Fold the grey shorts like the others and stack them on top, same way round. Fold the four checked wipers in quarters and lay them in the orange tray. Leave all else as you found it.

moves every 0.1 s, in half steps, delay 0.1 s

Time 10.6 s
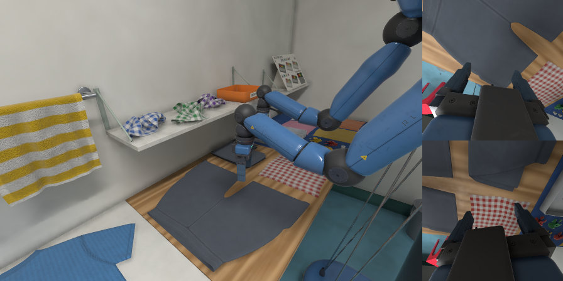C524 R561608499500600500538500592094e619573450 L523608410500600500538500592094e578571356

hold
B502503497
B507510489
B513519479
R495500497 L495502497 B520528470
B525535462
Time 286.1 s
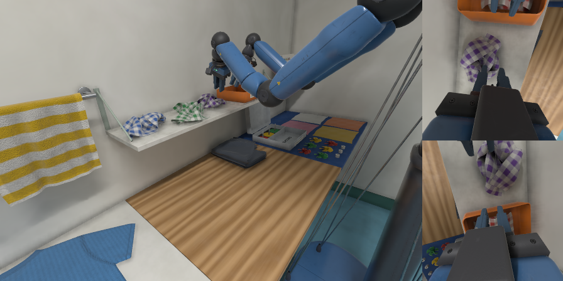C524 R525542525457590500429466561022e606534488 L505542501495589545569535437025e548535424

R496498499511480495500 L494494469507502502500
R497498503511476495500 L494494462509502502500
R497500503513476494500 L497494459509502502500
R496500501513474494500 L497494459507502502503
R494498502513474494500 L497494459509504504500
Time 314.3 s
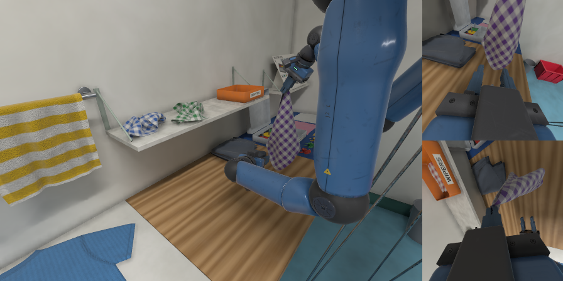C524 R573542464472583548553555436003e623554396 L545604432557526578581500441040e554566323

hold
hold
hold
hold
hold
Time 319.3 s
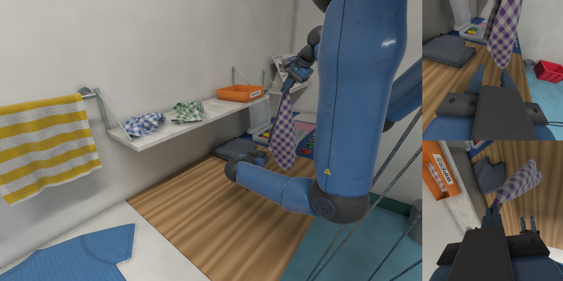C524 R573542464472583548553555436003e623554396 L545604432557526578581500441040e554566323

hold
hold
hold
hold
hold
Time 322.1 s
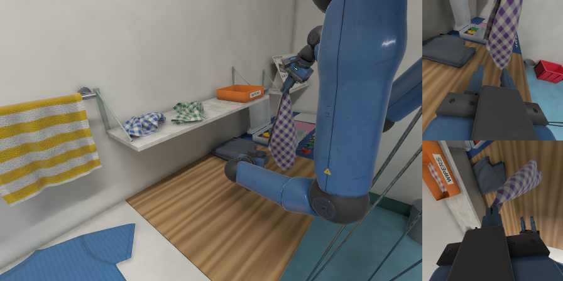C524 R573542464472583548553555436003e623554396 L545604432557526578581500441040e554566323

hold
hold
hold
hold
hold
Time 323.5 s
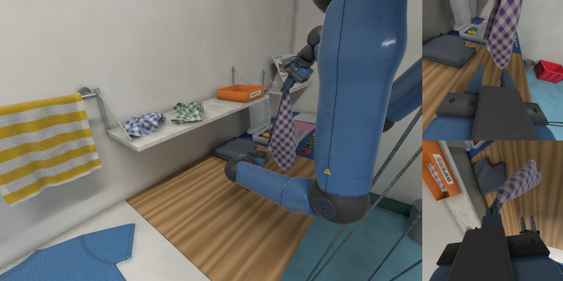C524 R573542464472583548553555436003e623554396 L545604432557526578581500441040e554566323

hold
hold
hold
hold
hold
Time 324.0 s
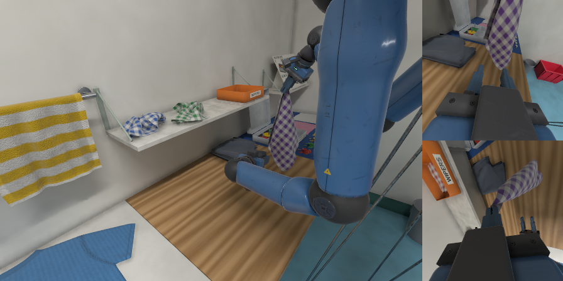C524 R573542464472583548553555436003e623554396 L545604432557526578581500441040e554566323

hold
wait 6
L501498504
L501498510502502501500
L501498518504504501500
R500500500 L503498528505506503496
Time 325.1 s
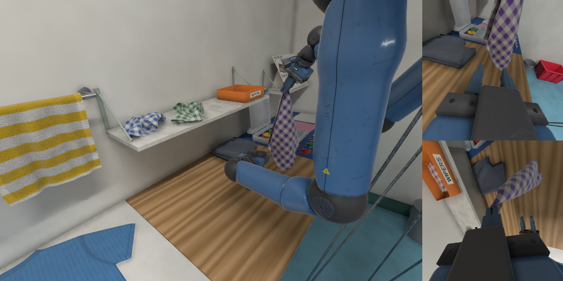C524 R573542464472583548553555436003e623554396 L545604434558526578580501440040e552566325

L504498538505510505500
L504498546505512505494
L507498550505512505500
L509498549508510506497
L511498549508510506500
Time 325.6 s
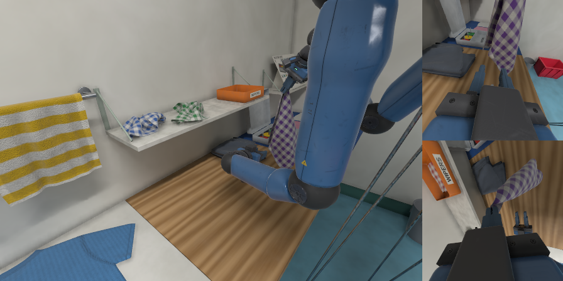C524 R573542464472583548553555436003e623554396 L547603445564524573574507433034e546566334

L513498548508512506500
L517498547507512504500
L517500549505508505497
L517502549505506505500
L519504547505506505500
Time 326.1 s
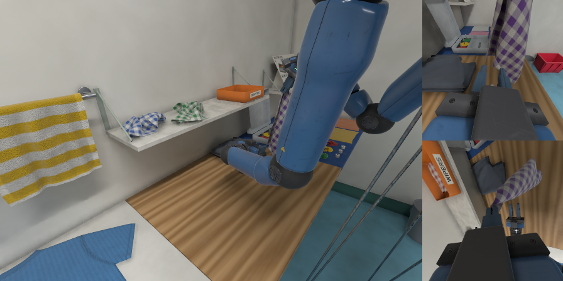C524 R573542464472583548553555436003e623554396 L551603459570522568567516427028e540564349

L520506544505506505500
L520508542505504505500
L518506537505504503500
L516506527
L509504518502502501500
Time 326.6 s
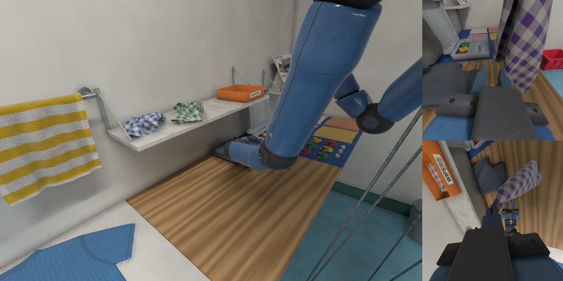C524 R573542464472583548553555436003e623554396 L556605471572521566562522425028e537560363

L505502509
L503500503
L502500499
hold
hold
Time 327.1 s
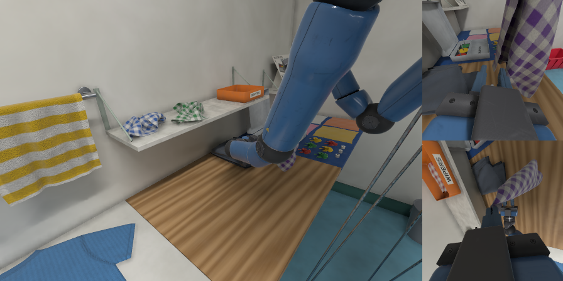C524 R573542464472583548553555436003e623554396 L558606474573521565561523424028e537558367

L502500501
L505500503
L508502506
L513504511
L518504514
L521504517
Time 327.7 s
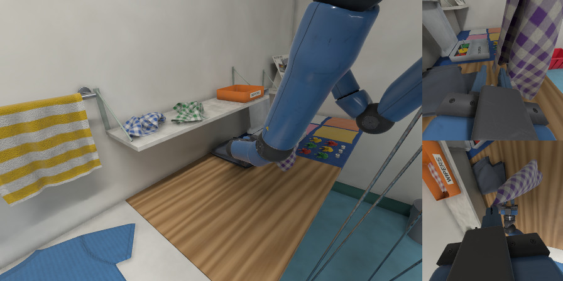C524 R573542464472583548553555436003e623554396 L559606475573521565561523424028e537558369

L523506517
L521504517
L518504514
L515504510
L510500508
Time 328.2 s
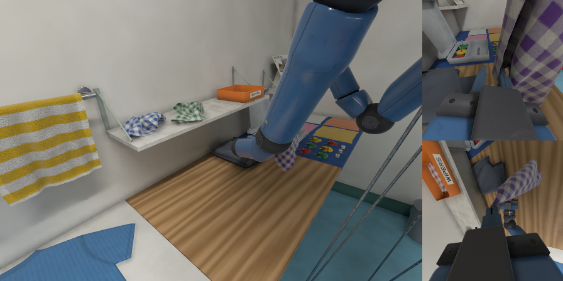C524 R573542464472583548553555436003e623554396 L565608480573521565561523424028e538555375

L507500504
hold
hold
L499500498500500500472
hold
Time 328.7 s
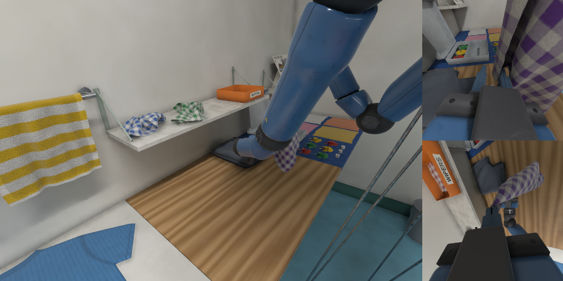C524 R573542464472583548553555436003e623554396 L567608481573521565561523424028e538554376

hold
hold
hold
hold
hold
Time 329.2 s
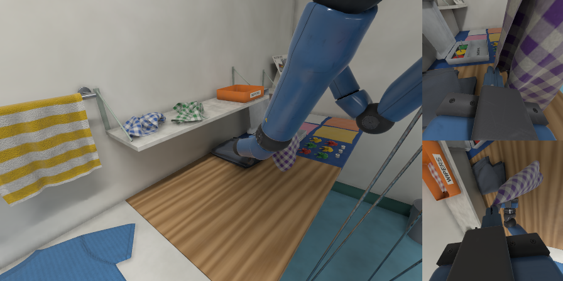C524 R573542464472583548553555436003e623554396 L567608481573521565561523424002e538554376

hold
hold
hold
hold
hold
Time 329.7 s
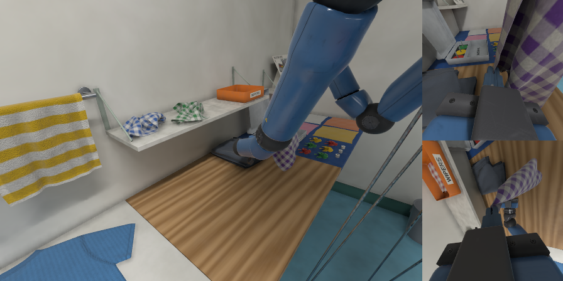C524 R573542464472583548553555436003e623554396 L567608481573521565561523424002e538554376

hold
hold
hold
hold
hold
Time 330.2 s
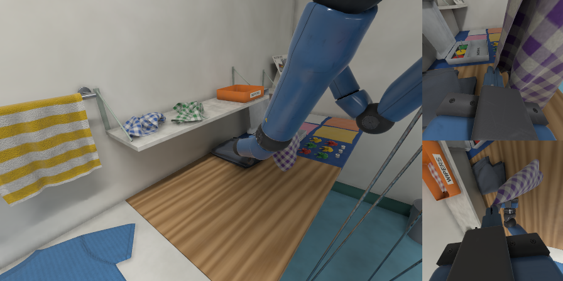C524 R573542464472583548553555436003e623554396 L567608481573521565561523424002e538554376

hold
hold
hold
hold
hold
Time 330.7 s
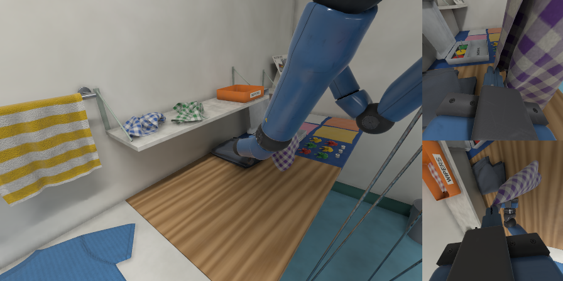C524 R573542464472583548553555436003e623554396 L567608481573521565561523424002e538554376

hold
hold
hold
hold
hold
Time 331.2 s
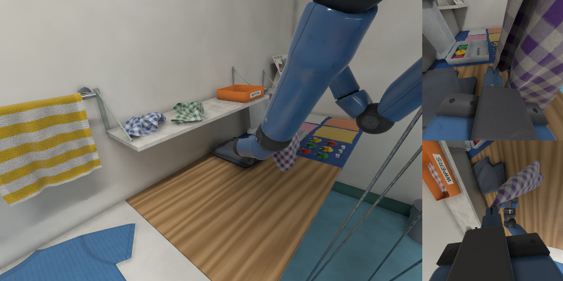C524 R573542464472583548553555436003e623554396 L567608481573521565561523424002e538554376

hold
hold
hold
hold
hold
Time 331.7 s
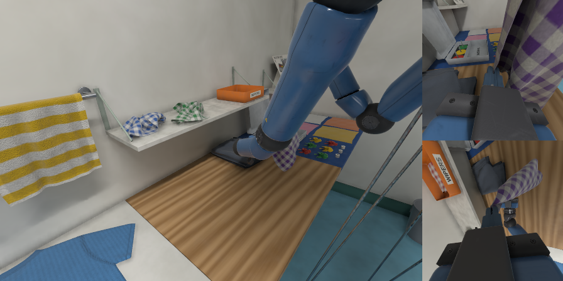C524 R573542464472583548553555436003e623554396 L567608481573521565561523424002e538554376

hold
hold
R499500498499502502500 L494498500499500502500
R499500498499504504500 L487496499499500504500
R502500499498504507500 L481492497500500508500
R502500499495506512500 L472490495497502511500
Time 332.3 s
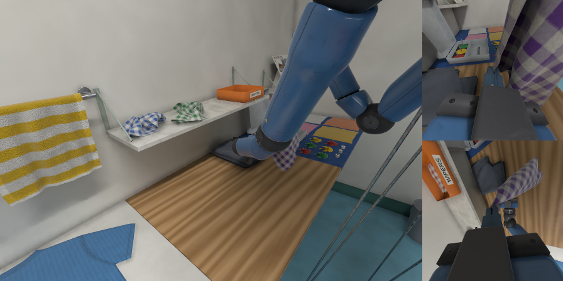C524 R573542464471583548552556435003e623554396 L565608481573522565561524424002e538555375

R502502499492510517500 L461486494495502514500
R501502498491512521500 L453482494496502518500
R503504497491512521500 L452482492495502520500
R504504499491512521500 L452480490495502520500
R504504499492512523500 L452480490496502522500
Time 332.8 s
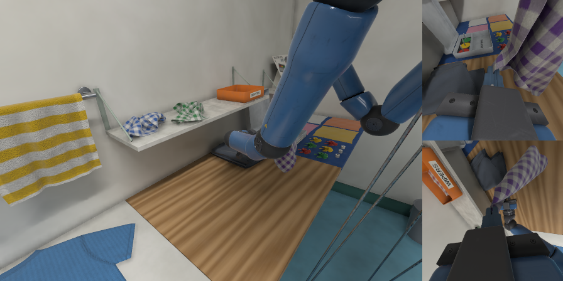C524 R574543463462581545536557426003e627556395 L554604479569535563555530422002e536557370

R503506497490512523500 L454480490496504522500
R505506497489512522500 L458478489495504520500
R506506498491512521500 L461478488495502520500
R506508498491514521500 L465478487495502520500
R505508497490514523500 L467478486495502520500
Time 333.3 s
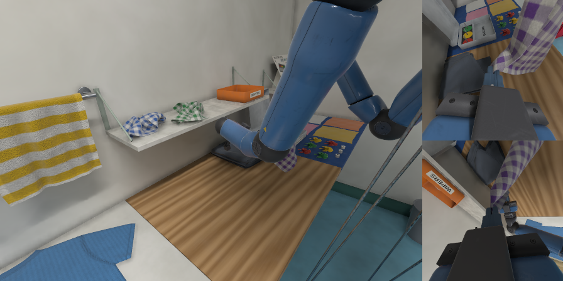C524 R575545463451576543515555418003e632559392 L542598476562552559547536419002e534558367

R507508496492512523500 L469478484496502522500
R510510497491512521500 L469478484496502522500
R510512497489512522500 L471476483495504520500
R510514497492512523500 L471476485495504520500
R509516495492514523500 L471476485495502520500
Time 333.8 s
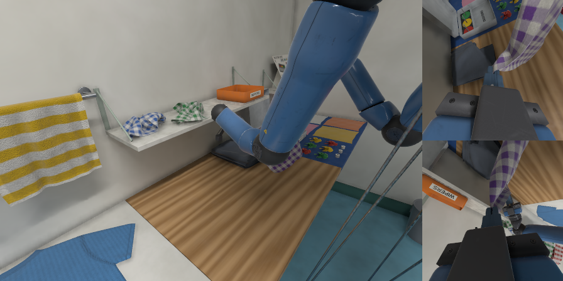C524 R577548462441568542493548412003e639562386 L533592471551566555537541417002e534559366

R511516495489514522500 L473476484495502520500
R511516495489512522500 L477476485495502520500
R511516495491512521500 L480474487495502520500
R511518495491512521500 L484474486494504522500
R514518496492514523500 L486474485494504522500
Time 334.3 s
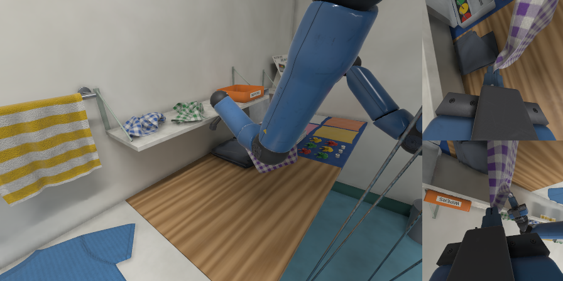C524 R580552461432559544472535411003e645565376 L526585467538577551528543414002e533558366

R514520496492514523500 L488474485495502520500
R515520494491512521500 L491474484495502520500
R514520492489512522495 L493474481495502520500
R515522494490512523500 L495474481495502520500
R515524496492512523500 L499474480495504520500
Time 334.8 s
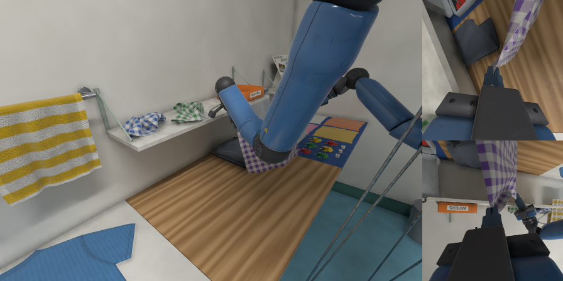C524 R583558460427548548455519413003e650566365 L522578463522586546517543411002e535558367

R517524493491514521500 L503472479493504521500
R517524493491514521500 L504472478493502521500
R515524494491512521500 L505474480495502520500
R515520494492510517500 L505478482496502516500
R511516495493508512500 L506484484497502513500
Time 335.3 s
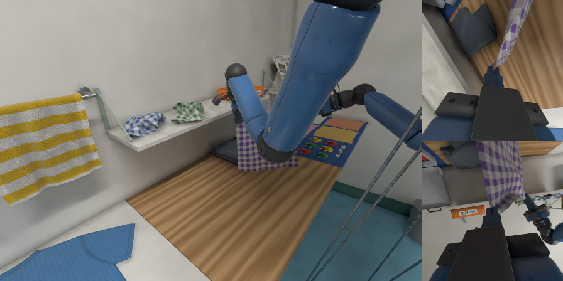C524 R588565458424537553443501418002e654566353 L523570457506591541506540409002e538558367

R506512498496506509500 L504490491498502509500
R504508499 L503492495499500504500
R502502499499500502500 L499496498499500502500
L500500500
R500500500
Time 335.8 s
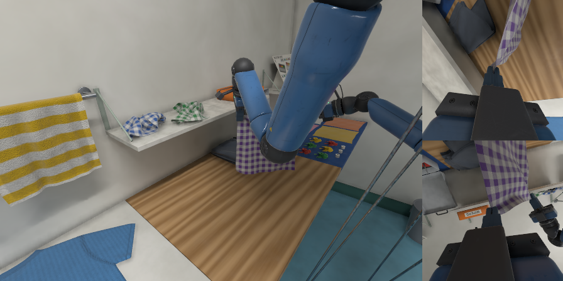C524 R590568458424533555440493421002e655565350 L524568454499592539503539408002e539559367

hold
hold
hold
hold
hold
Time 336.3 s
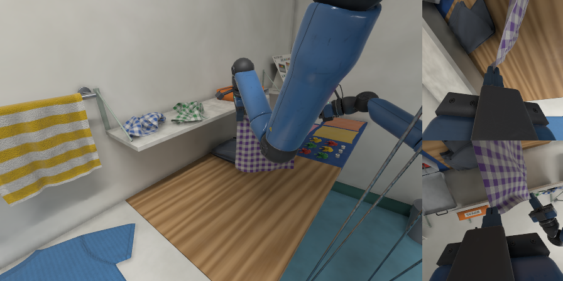C524 R590568458423533555440493421002e655565350 L524568455499592539503539408002e539559367

hold
hold
hold
hold
hold
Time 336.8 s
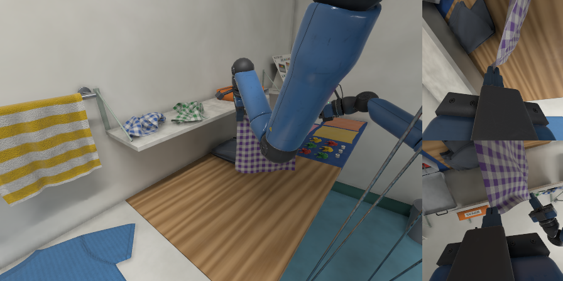C524 R590568458423533555440493421002e655565350 L524568455499592539503539408002e539559367

hold
hold
hold
hold
hold
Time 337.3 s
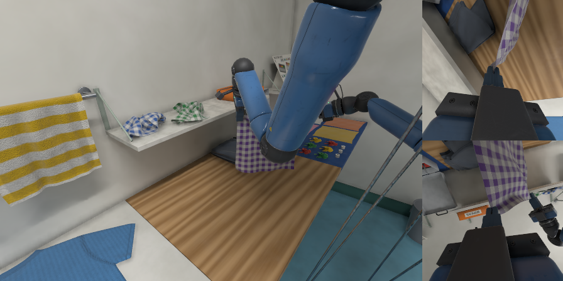C524 R590568458423533555440493421002e655566350 L524568455499592539503539408002e539559367

hold
hold
hold
hold
hold
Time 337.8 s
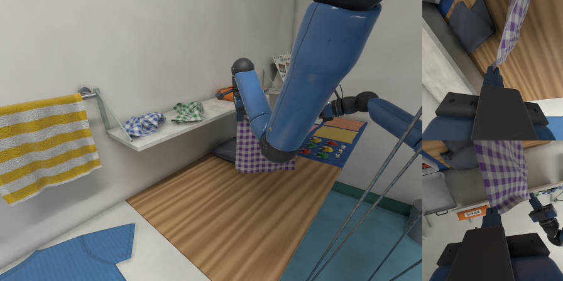C524 R590568458423533555440493421002e655566350 L524568455499592539503539408002e539559367

hold
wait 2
R500504500 L500504500
R500518500e499518498 L500518500e499518498
R500534500e499536498 L500534500e499536498
R500542500e499542498 L500542500e499544498
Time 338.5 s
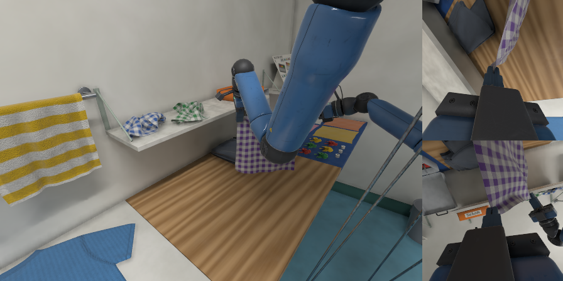C524 R590571458423533555440493421002e655569350 L524571454499592539503539408002e540563367

R500540500e499540498 L500540500e500540500
R500532500e500538500 L500532500e499538502
R500516500e500524500 L500514500e499522504
hold
R501498498
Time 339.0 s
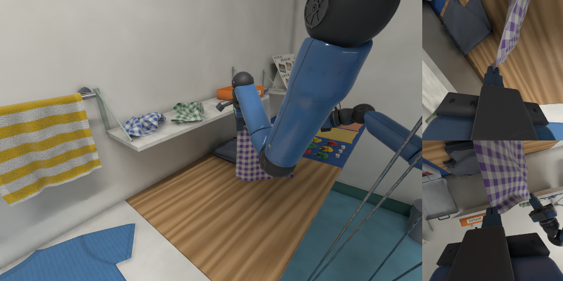C524 R590579458423533555440493421002e655577350 L524579455499592539503539408002e539570368

hold
hold
hold
R499504498 L499504496
R500508494498500501500 L500510492
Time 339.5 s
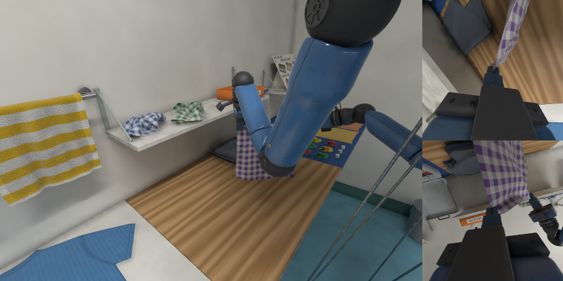C524 R590579458423533555440493421002e655577350 L524579455499592539503539408002e539570368

R502516485496500499500 L498516484498500499500
R504522476494500500500 L496522476496500499500
R504530468492500500500 L497530466496500499500
R504536460489500499500 L499536459493500498500
R504538453485498500500 L500538454493502498500
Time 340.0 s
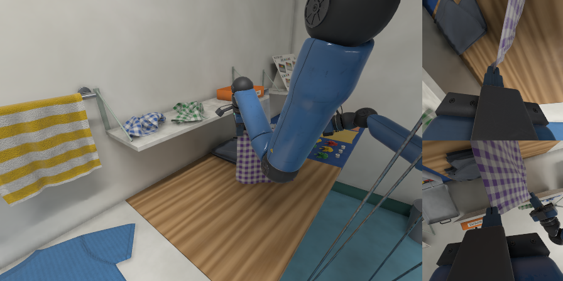C524 R590584453424536554440490421002e656576345 L523584449500593536503536407002e540572362

R503538451484494500500 L502538452493502498500
R501540450484494500500 L503538451491500498500
R502542452484496500500 L502540452491500498500
R502542454484496500500 L502544454491500498500
R503544456484496500500 L502546454491500498500
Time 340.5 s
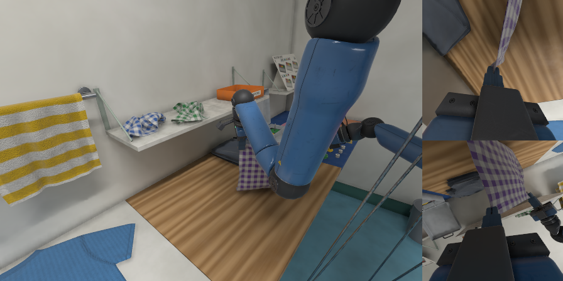C524 R591595439422543545442478421002e658574336 L524595436502595530503530405002e542575350

R501546456484496500500 L503546456491500498500
R501546456484498500500 L501544456493500498500
R502544454484498500500 L500544454493500498500
R503542451486496502500 L502542452491500498500
R503540451488496501500 L503540451491500498500
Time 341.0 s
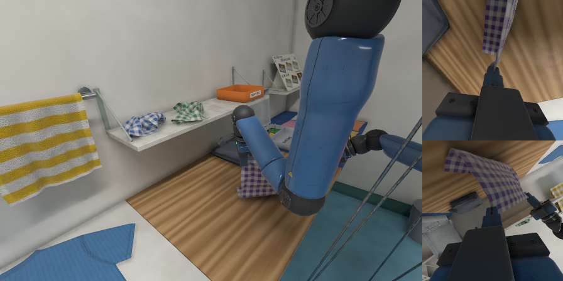C524 R592608427420549536445465424002e661571330 L524608423505597523504522403002e546577339

R502538452490498501500 L503538451493500498500
R502540454489498499500 L502540454493500498500
R502540460488498501500 L502540460491500498500
R501536475488498501500 L501536475
R501530487487498499500 L499530488496500499500
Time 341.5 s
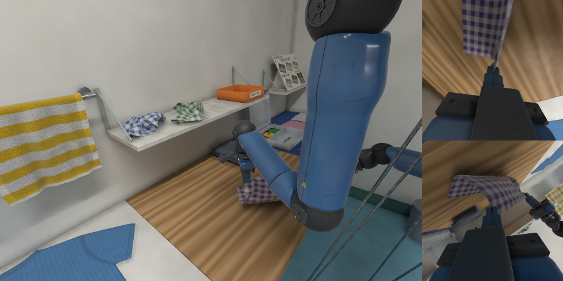C524 R592619414419552528447457427002e663569324 L525620411507599515504515401002e549577329

R501520496489500499500 L498520494496500499500
R499512498494500500500 L499510498
R500504500 L500504500498500501500
hold
hold
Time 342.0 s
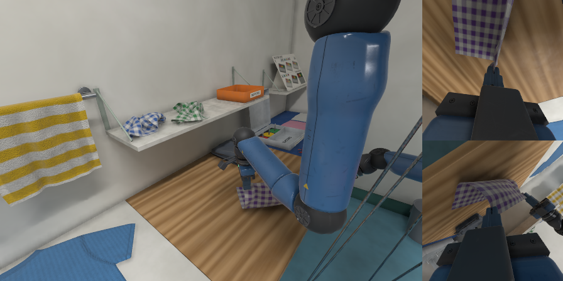C524 R592625412419554523447451430002e663570325 L525625409507599512505512401002e549577328

hold
hold
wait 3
R501500504498500499500 L501500502
R501502510495502497500 L500500508498500499500
R499504521491502496500 L500504516496498499500
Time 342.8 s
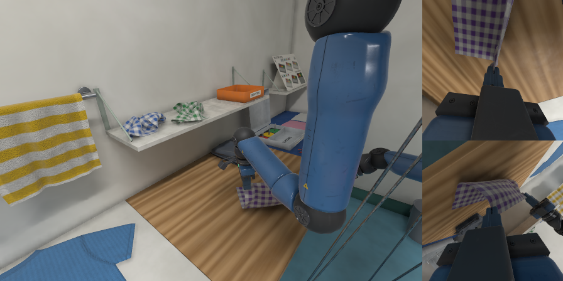C524 R593625413419554523447451430002e662570326 L525625409507599512505512401002e549577328

R498508530486504495500 L498506523494498500500
R498514538481504493500 L498512532491498498500
R499518544477506490500 L498518538489496499500
R498524548474506488500 L498524540489496499500
R497530544474506488500 L499530542489498499500
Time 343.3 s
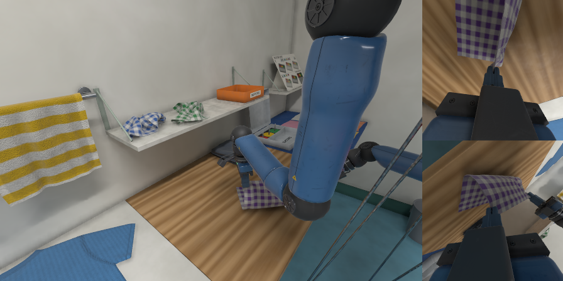C524 R592628421424562517442445440002e659574336 L525628416508600505507505400002e546577338

R498534540476508488500 L498536540489500499500
R497538536476508488500 L497538536489500499500
R497540536478506489500 L497538534490500501500
R497538536481504491500 L495538536492500500500
R498538538481504493500 L496536538494500500500
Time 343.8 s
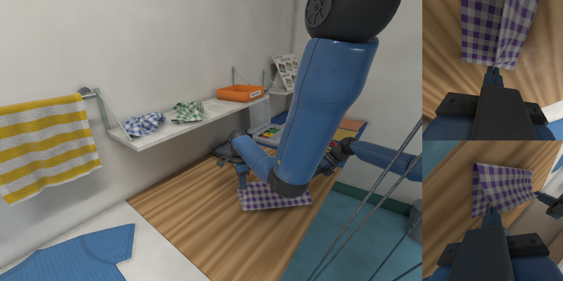C524 R591638433432573506432440458002e654577354 L524638427509599495508494400002e541575354

R498536540483504492500 L498536540494500500500
R498534540486504493500 L498534540496500499500
R499534535486502493500 L498532538496500499500
R500528531486502493500 L498526532496500501500
R499520525490502494500 L498520523496500501500
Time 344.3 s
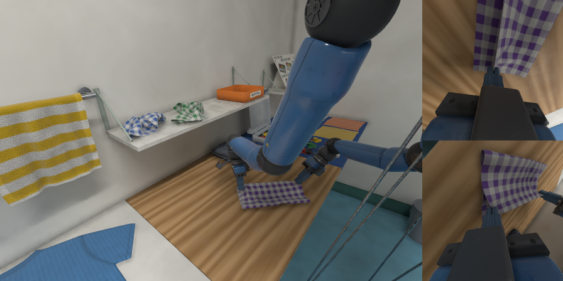C524 R590648443437577496427439470002e648577373 L523648438510599489508488401002e537568371

R498514517495500497500 L498514515
R500508508498500499500 L498506509
hold
hold
hold
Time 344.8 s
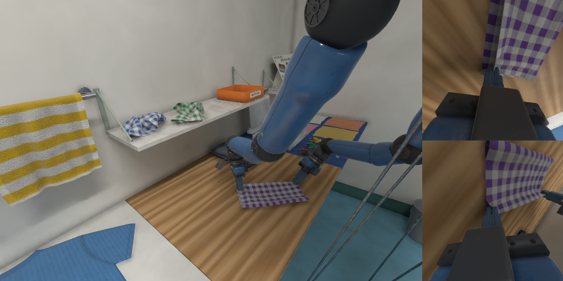C524 R590652448439579492425439474002e646575381 L523652442509599487508486401002e536564378

L500500500
hold
R500500500498500501500
R500498500498500501512 L500500500500498500518
R500494500
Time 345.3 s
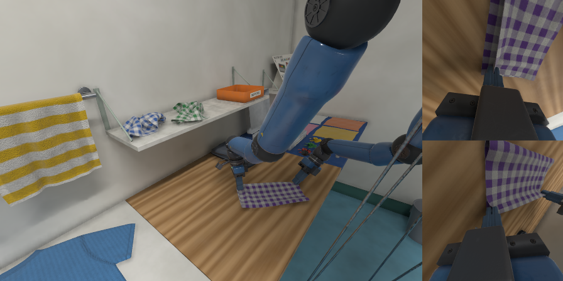C524 R590652448439579491425439474002e646575381 L523652442509599487508486401002e536564378

R500492500
L500500500
hold
hold
hold
R502500499 L501500502502502499500
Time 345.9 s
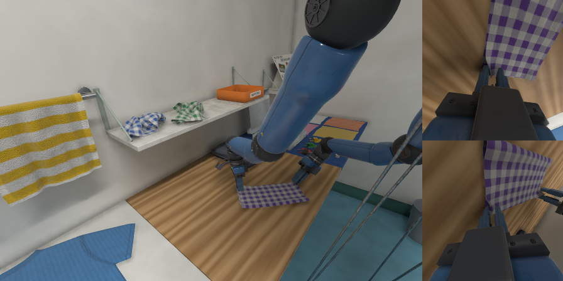C524 R590651448439579491425439474014e646575381 L523652442510599487509486401020e536564378

R506500500 L500502506506502500500
R510498499 L499502513513500501500
R515496500 L499500519515500500500
R519494501 L499500525515500500500
R521488501500500500503 L499494527513500501500
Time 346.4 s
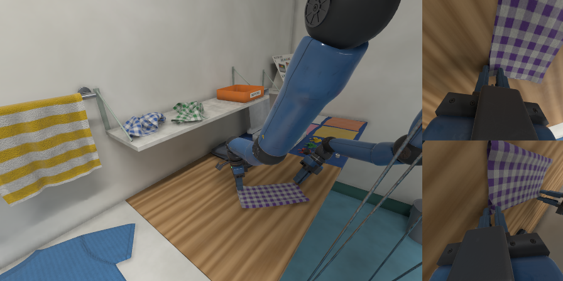C524 R593650448439579491425439474014e647575381 L523652446509599496508495400020e536565376

R521480501 L499488521513500501500
R519474503500500500504 L499480513510500499503
R515470502 L499472502508500498500
R510470499 L500468500505500497500
R506470498 L499468498503500497500
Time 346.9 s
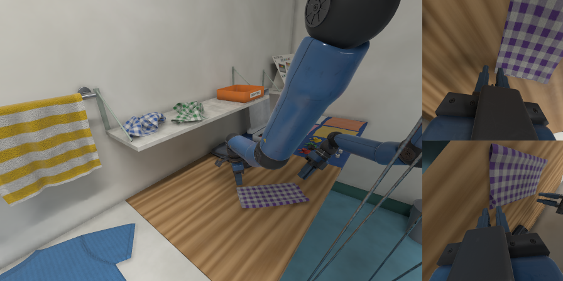C524 R598644448439578492425439474018e648576378 L522647450510599506508505400020e537567373

R504474499 L499472498502500499504
R502482501 L500478500502500499500
R501488502500500500503 L500484500
R500490500 L500490500
hold
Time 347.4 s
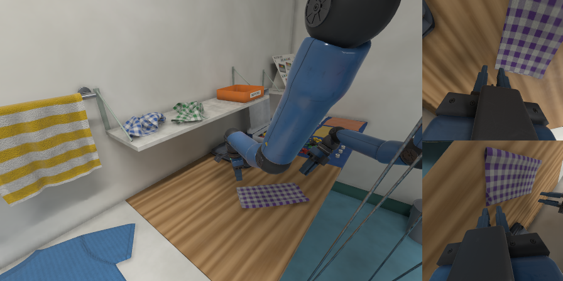C524 R599638448439579492425439474018e649576376 L522641450511599508508507401024e537569370

L500498500
hold
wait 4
R500494500513484501500 L505494497501500498500
R498490501525468500500 L511490495501498498500
R498488499531462500500 L513488494
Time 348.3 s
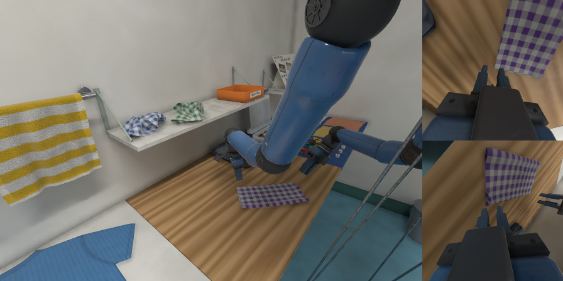C524 R599638448439579492427440468021e649576376 L523640450512599508508507401024e537569369

R500486500535456501500 L515486496501498498500
R500486500539450500500 L517484493
R500486500541448499503 L517484493501498498503
R498484501543444499500 L519482495501496498500
R498482501543438499500 L521482494501496498500
